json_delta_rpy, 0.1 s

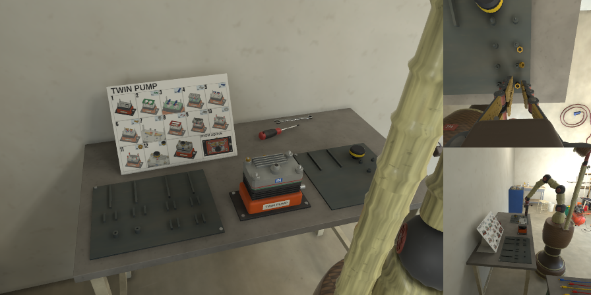R 481 -292 844, 0 0 -100, 12 -99 0, 19. Base. Camera -275 417 1582, 80 -12 -59, -15 -99 0

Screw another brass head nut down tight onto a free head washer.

{"arm": {"position": {"x": 0.5, "y": 0.5, "z": -2.1}}}
